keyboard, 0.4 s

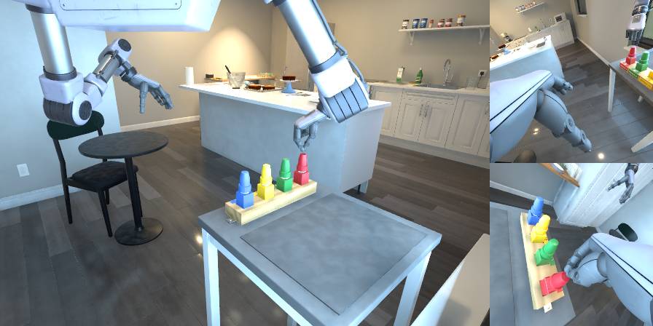R 214 318 961, 0 100 0, -99 0 11, 0, tips 14 48 122, 21 53 125, 5 48 123, -12 44 55, -28 40 50. L -338 202 1089, 24 95 -21, -72 3 -69, 96, tips 15 12 123, 26 -105 124, 5 -106 125, -16 -106 122, -40 -102 103. Base. Camera 1347, 0 37 93, 100 -1 0

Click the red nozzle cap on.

R> r2 thumb 1 0 1 ring 0 -1 1
